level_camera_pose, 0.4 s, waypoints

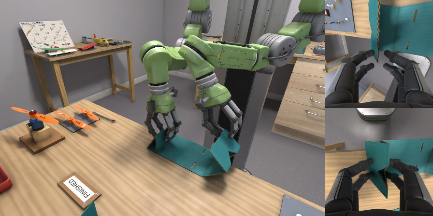R 9 380 512, 11 99 -9, 80 -14 -59, 22, tips 19 -20 145, 18 18 144, -18 19 144, -18 -21 145. L 195 330 457, 41 86 -30, -70 51 51, 20, tips 18 19 146, 18 -17 146, -18 -19 147, -18 19 146. Base. Camera 418, 0 48 88, 100 -1 0
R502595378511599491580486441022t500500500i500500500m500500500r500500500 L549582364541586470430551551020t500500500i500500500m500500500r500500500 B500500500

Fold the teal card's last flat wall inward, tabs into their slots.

R502597378512599491580486441008t500510496i500486495m500484494r500518494 L545579366522596485422527557030t500506500i500495499m500494500r500506500
